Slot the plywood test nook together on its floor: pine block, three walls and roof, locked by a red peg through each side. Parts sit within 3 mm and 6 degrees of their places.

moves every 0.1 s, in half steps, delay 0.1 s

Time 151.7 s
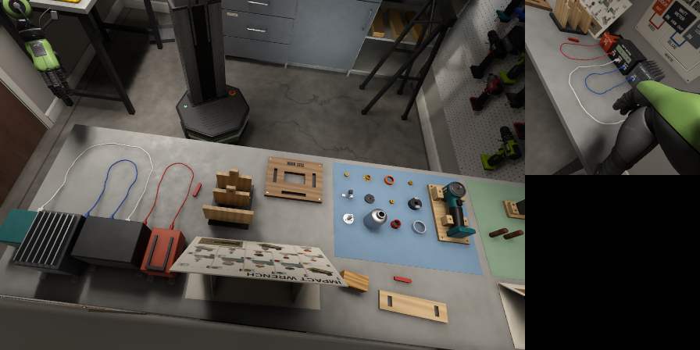C562 R344685429500600500543500410096t515488623i521606624m504606625r487607622e343593506

hold
R497498497496504499500
R488496489487510500500
R480494483480516498500
R473494481476522497500
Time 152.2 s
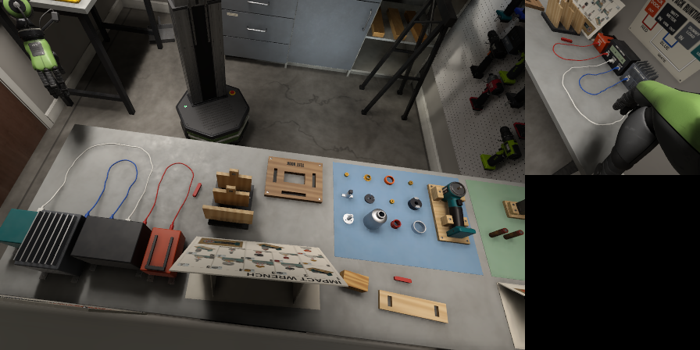C562 R342685427500600494538495408096t515488623i521606624m504606625r487607622e342593507

R473496481473526496500
R475496481473528496500
R481498481473530496500
R484502484475532495500
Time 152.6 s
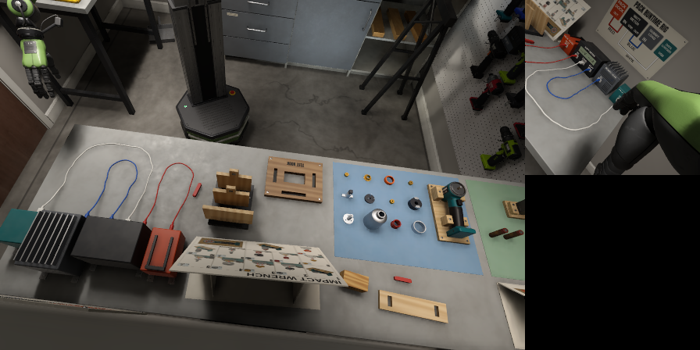C562 R337683422500597476520476405096t515488623i521606624m504606625r487607622e336600515

R491506486477532495500
R496506487479532494500
R505508488482534491500
R511512488484534490500
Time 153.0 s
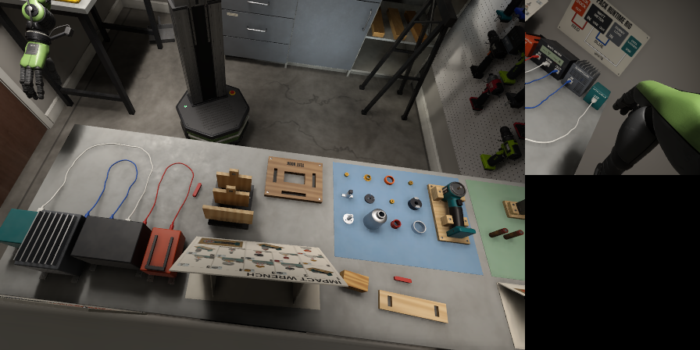C562 R335684419496592461496461408096t515488623i521606624m504606625r487607622e333612523

R522514489486534490500
R534516489489534487500
R549516488493534483500
R563514486496534480500
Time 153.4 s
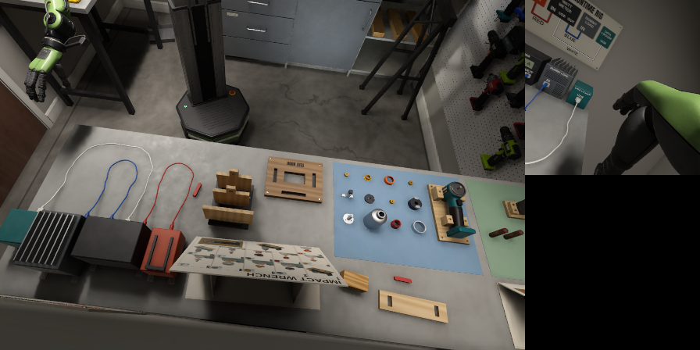C562 R340687416494589455469455416096t515488623i521606624m504606625r487607622e336628527

R582510486500532479500
R596504486503530478500
R606498489505526477500
R610492490507520477500
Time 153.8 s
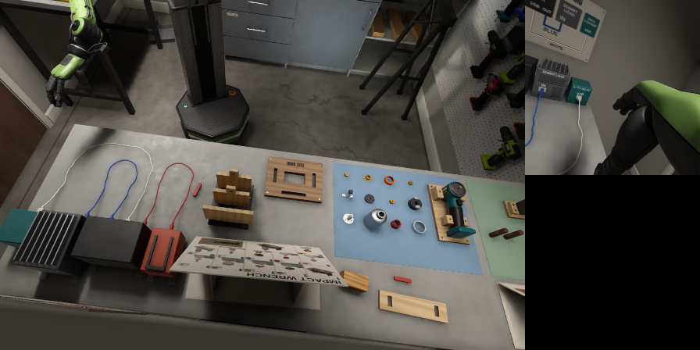C562 R358689413497590456444462426096t515488623i521606624m504606625r487607622e347646525

R609484494510514478500
R608478497510512480500
R607472499510508480500
R608468501510504480500
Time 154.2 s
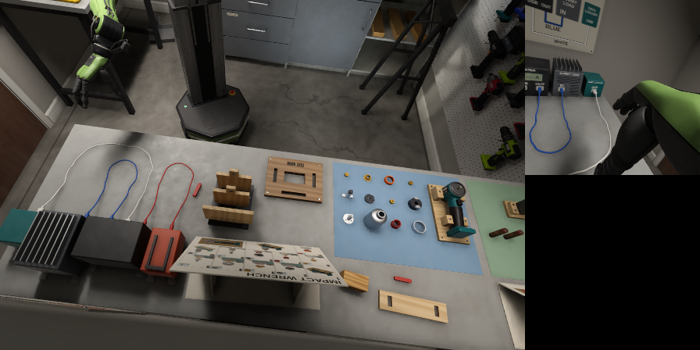C562 R381685412508592462432477431096t515488623i521606624m504606625r487607622e364658518

R600466504511502482500
R590466505510500484500
R573470504508498487500
R554476506505498490500
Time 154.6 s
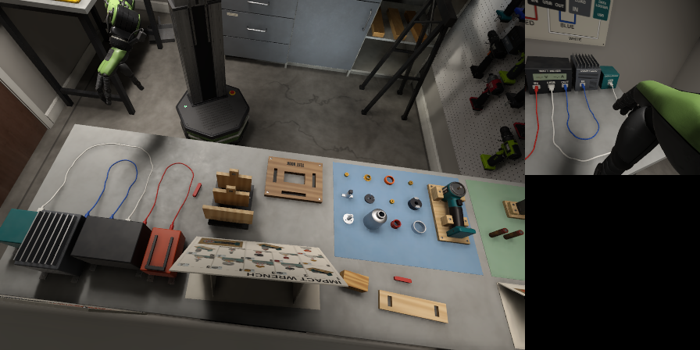C562 R402678413519593468429491430096t515488623i521606624m504606625r487607622e379662511

R533484504
R515494501501500497500
hold
hold
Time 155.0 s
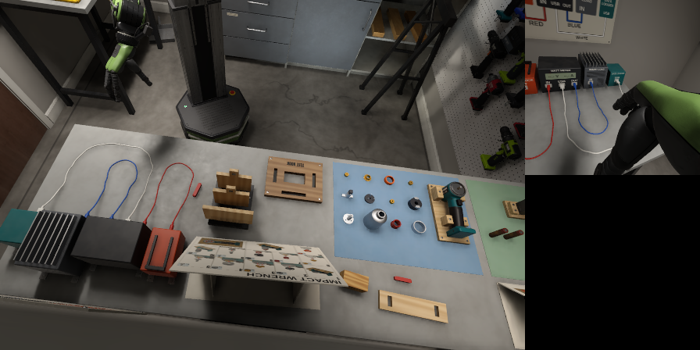C562 R408676414523593470429495430096t515488623i521606624m504606625r487607622e385662508

R500500500
hold
Ri501500500r500489501
Ri502500500m501500500r500458494
Ri502500500m502500500r502437467
Rm502500500r503450448
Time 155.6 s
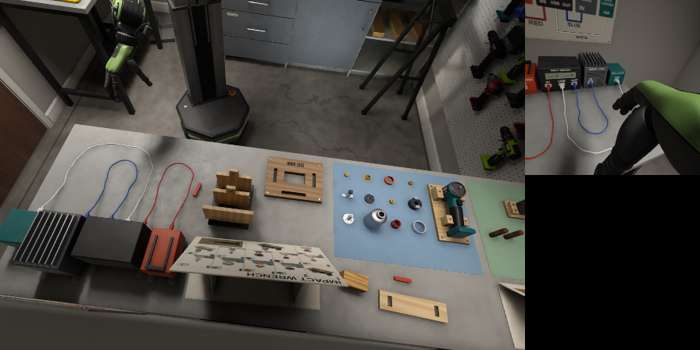C562 R408676414523593470429495430096t515488623i522605624m504606625r487589622e385662508

Rr502479458
Rr501497480
Rr500499493
Rr500500495
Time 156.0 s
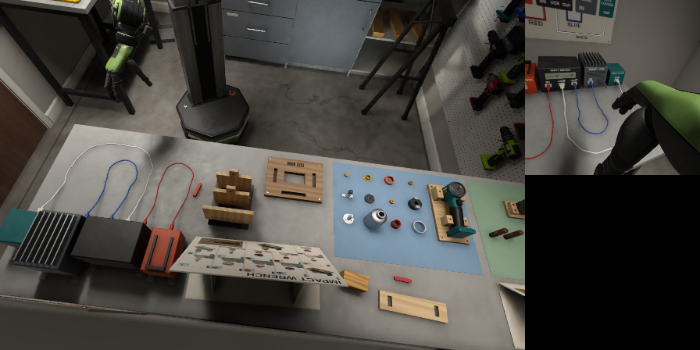C562 R408676414523593470429495430096t515488623i523606624m506606625r490540571e385662508

R500494500
R500480500e500482500
R502464499e502464499
R500454500e500456500
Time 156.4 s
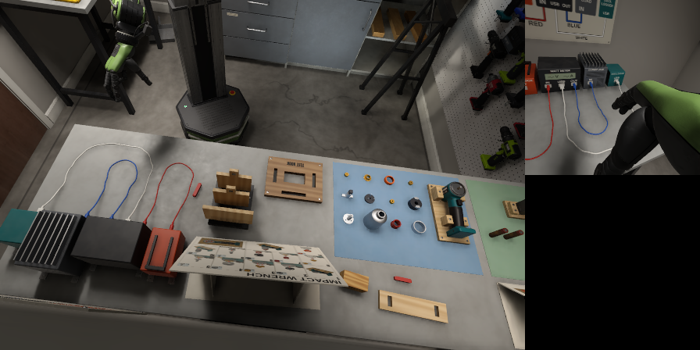C562 R408674414522593470429495430096t515488623i523606624m506606625r490540567e385661508

R501460502e500458500
R501470502e499466503
hold
hold
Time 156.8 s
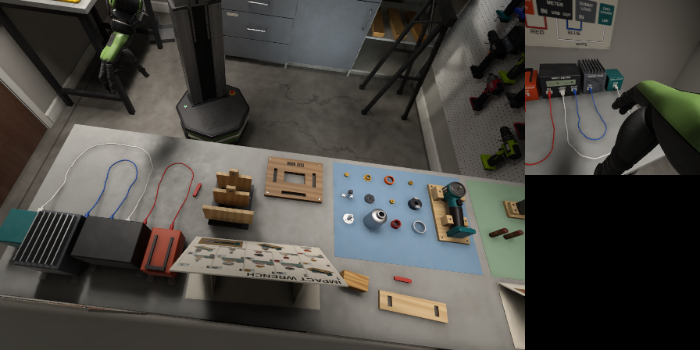C562 R408666414523593470429495430096t515488623i523606624m506606625r490540566e385652508

hold
hold
hold
B501500501
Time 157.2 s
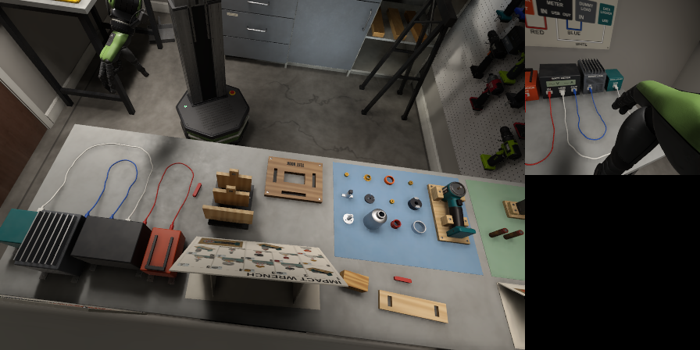C562 R408666414523593470429495430096t515488623i523606624m506606625r490540566e385652508

B507500504
B517500509
B528500516
B538501522
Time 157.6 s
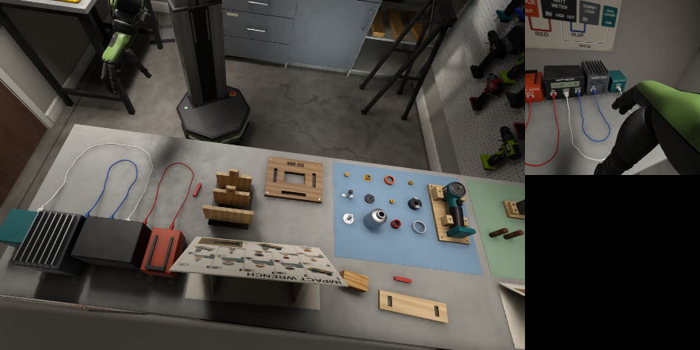C562 R412665410523593470430495429096t515488623i523606624m506606625r490540566e387652505

B547501528
R506502494 B555502531
B561502534
R504500499 B566502536
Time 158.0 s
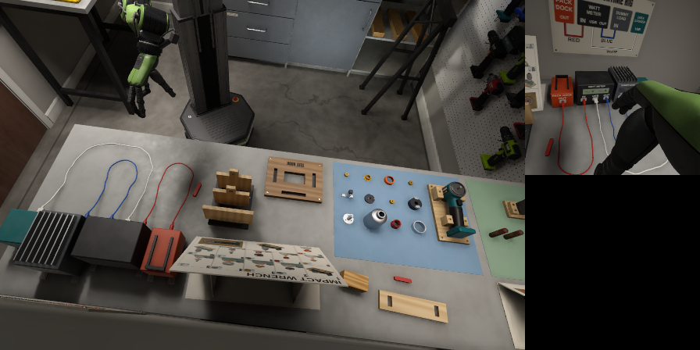C562 R438665389526593473437495423096t515488623i523606624m506606625r490540566e403652484

B568502537
B570503540
B569503540
R503498503500500500500 B567502536
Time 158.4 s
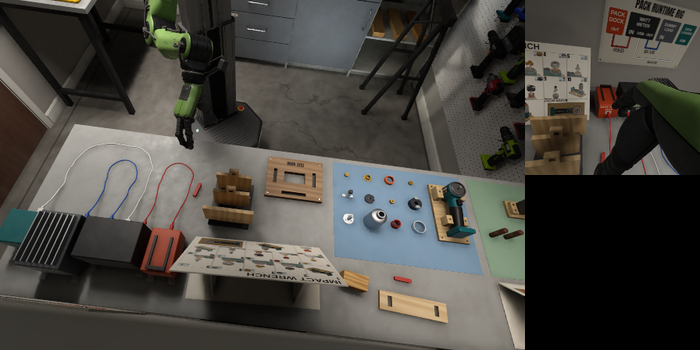C562 R475666365529593476446495416096t515488623i523606624m506606625r490540566e429652456

R501498504 B562502533
B557502532
B549502529
B541501522
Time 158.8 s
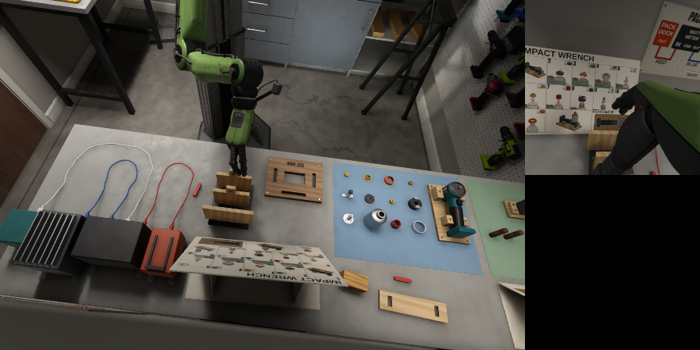C562 R510666347531593479454495411096t515488623i523606624m506606625r490540566e456652432

B532501516
R493496504 B522501511
B510500506
B506500501
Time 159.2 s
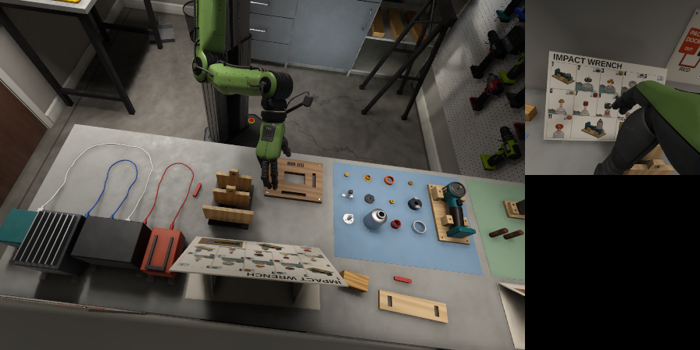C562 R527666339531593480458495409096t515488623i523606624m506606625r490540566e472652420

B511500500
B522500500
B533500500
B543500499
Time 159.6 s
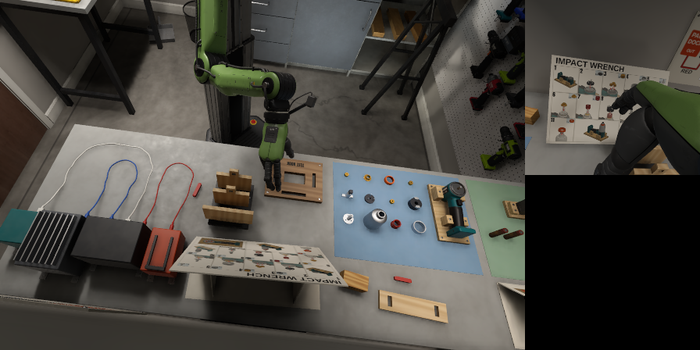C562 R530665337532593480458495409096t515488623i523606624m506606625r490540566e475652417

B551500498
B558500498
B563500498
B567500498
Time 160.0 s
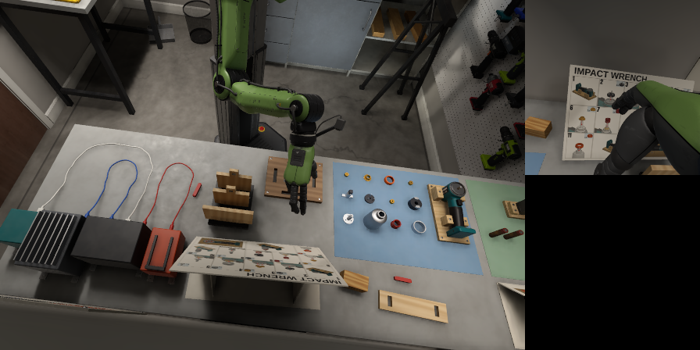C562 R547665320532593480458495409096t515488623i523606624m506606625r490540566e490652402

B569500498
B570500498
B568500498
B564500499
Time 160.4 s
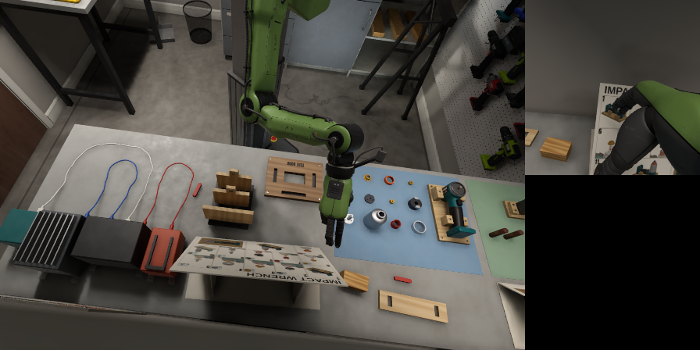C562 R567666299531593480458495409096t515488623i523606624m506606625r490540566e510652382

B560500499
B553500499
B546500499
B536500499
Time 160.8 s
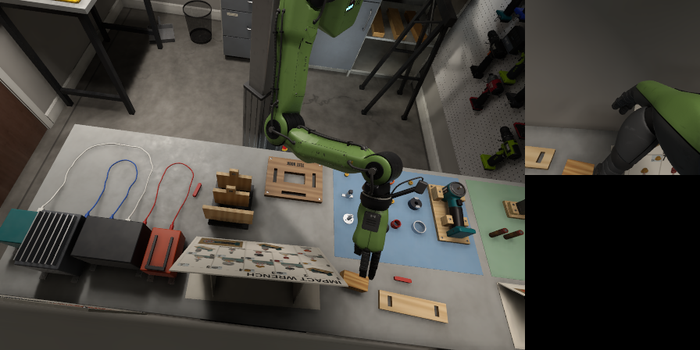C562 R584666282531593480457495410096t515488623i523606624m506606625r490540566e528652364

B526500499
B516500500
hold
hold
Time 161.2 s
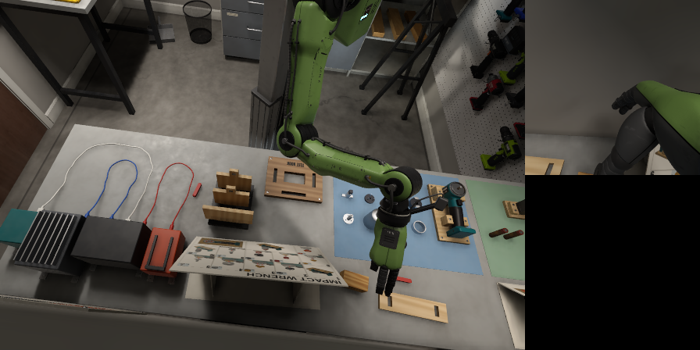C562 R591666275531593480457495410096t515488623i523606624m506606625r490540566e537652356

hold
hold
hold
hold
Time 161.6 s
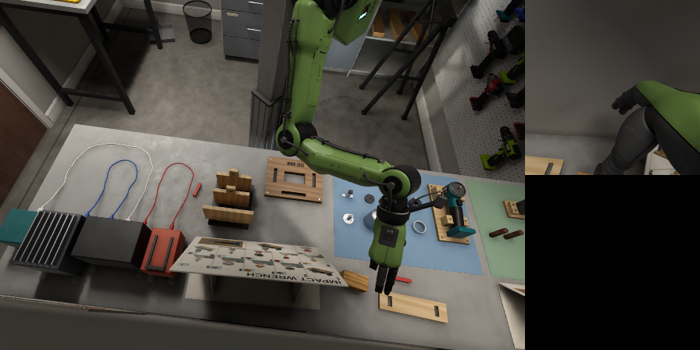C562 R590665276532593480457495410096t515488623i523606624m506606625r490540566e537652356

hold
hold
R501524502500498500500t500502501i500497501m500498500
R502552499502496499500t500505501i500494501m500495500
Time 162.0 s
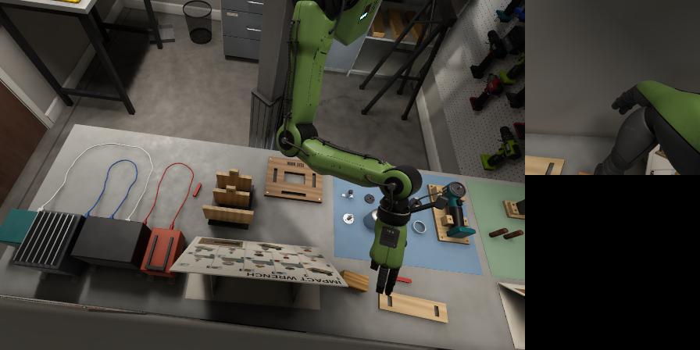C562 R591666275532593480458495410096t515488623i523605624m506606625r490540566e537652356

R502578499502494499500t500504501m500495500
R502590499501492497500t500504501m500495500
R500600500501492497500t500507501i500498500m500498500r500500499
R500602500501490497500t500502500i501500500m500498500
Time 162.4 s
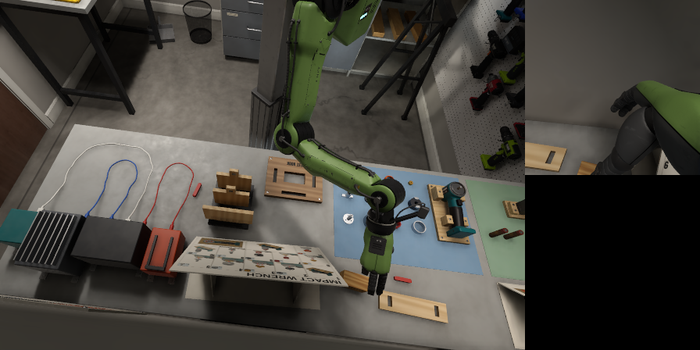C562 R591683275533593483462496408092t515493624i523599625m506600625r490540566e536656360

R503600501501490497500
R502598499501490497500
R502588499501492497500
R500576500501494497500r500500501
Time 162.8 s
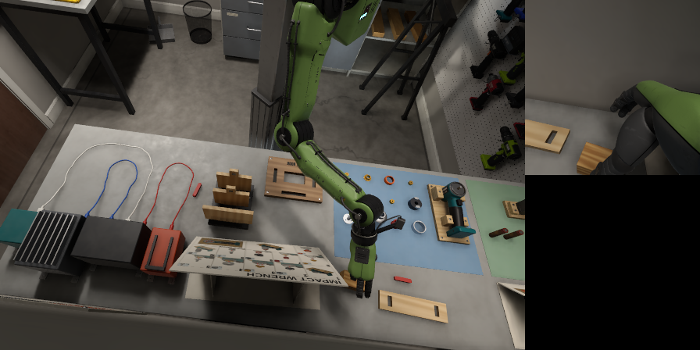C562 R592704275536592486469498405089t515495624i524599625m506599625r490540566e536659365

R500558500501496497500
R500544500500496500500
R500522500
hold
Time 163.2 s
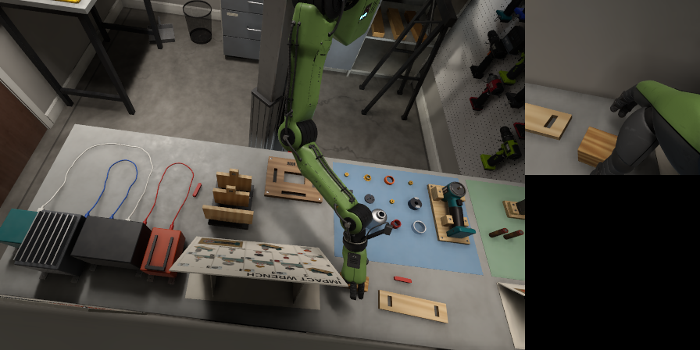C562 R592716275537592488472499404090t515495624i524599625m506599625r490540566e539660366

R500500500500500500500
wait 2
R502512499499500496500t500505500i500496500m500496500
R502526499500500494500i500495500m500495500
R502538499500500494500t500505500i500495500m500495500
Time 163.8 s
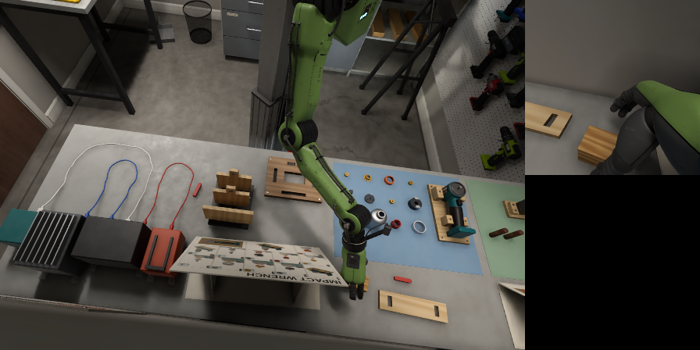C562 R592717275538592488472499404087t515496624i524598625m506598625r490540566e540660366

R499538498t500505500i500495500m500495500
R500532500499500496500t500505500i500495500m500495500
R500524500t500505500i500495500m500495500
R498514501499500498500t500505500i500495500m500495500
